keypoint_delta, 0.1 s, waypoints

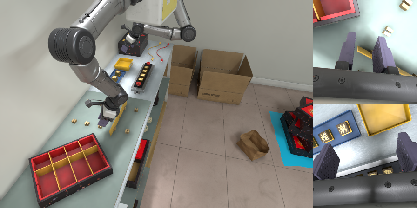R -170 642 1340, -43 89 14, 41 5 91, 94. L -225 710 686, -47 88 -8, -17 0 98, 30. Camera 835, 3 65 76, 100 -5 0

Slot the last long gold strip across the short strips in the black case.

R500499500499500500500500499 L504500557497500461526500471
